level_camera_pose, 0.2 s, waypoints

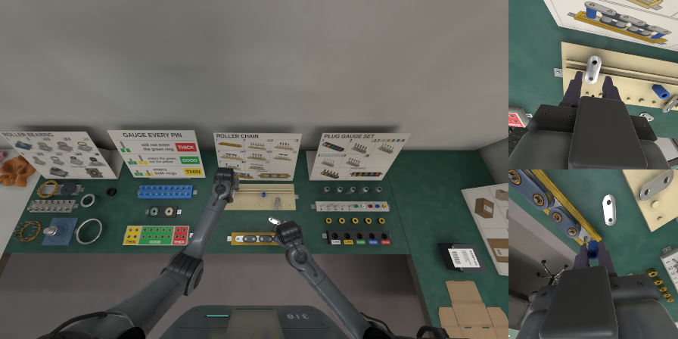R 119 839 10, 0 100 0, 50 0 86, 21. L -121 883 234, 0 100 0, 100 0 -2, 40. Base. Head 0 69. Camera 950, 0 93 36, 100 0 0
R530710253500600500550500586021 L470721309500600500600500498040 B500500500 E500500

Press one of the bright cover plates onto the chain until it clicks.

R529711250500600500550500586014 L470724309500600500600500498040
